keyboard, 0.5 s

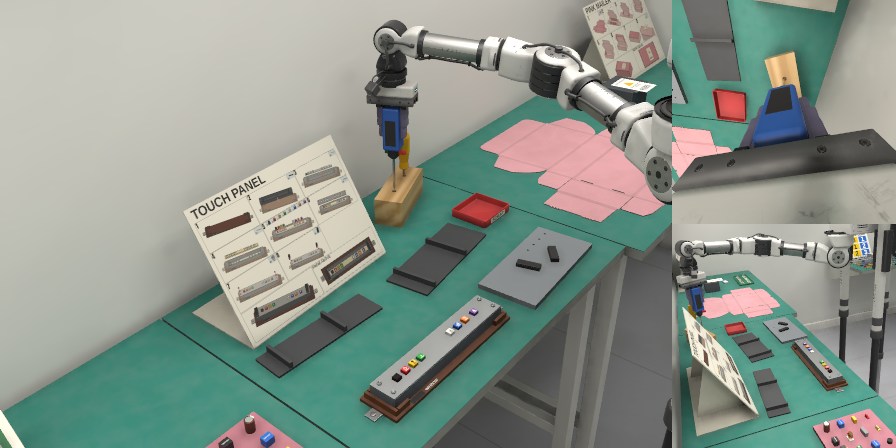R 92 687 1552, 0 100 -1, -93 0 37, 42. Base. Camera 919, -3 52 86, 100 6 0

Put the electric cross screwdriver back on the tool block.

> f11 x10
